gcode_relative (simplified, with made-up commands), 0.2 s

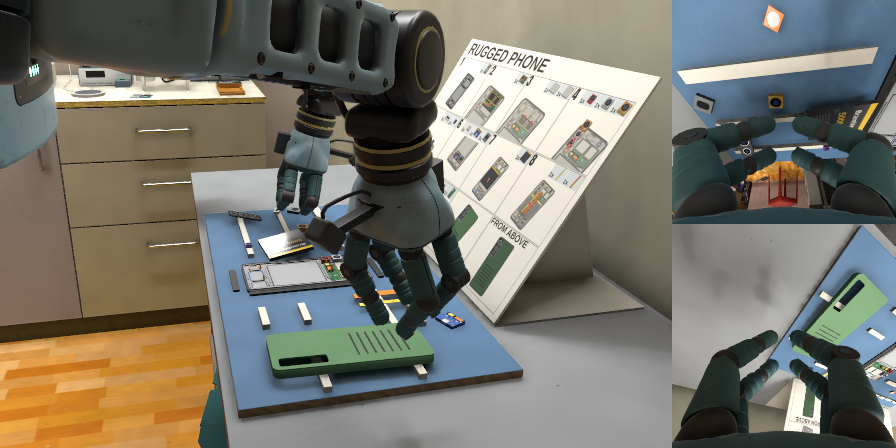R 448 -290 116, 17 10 -98, -50 87 0, 12, tips 18 -14 131, 19 14 131, -19 14 131, -19 -14 131. L 424 156 42, -25 2 -97, -11 -99 1, 14, tips 19 15 109, 19 -15 109, -19 -15 109, -19 15 109. Base. Camera 264 -749 384, 23 90 -36, 97 -24 2

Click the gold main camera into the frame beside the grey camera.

T1 G91 G1 X0.0 Y0.0 Z0.0 A0.0 B0.0 C0.0 S11.5
T2 G91 G1 X-0.7 Y1.1 Z-0.1 A0.0 B0.0 C0.0 S13.9
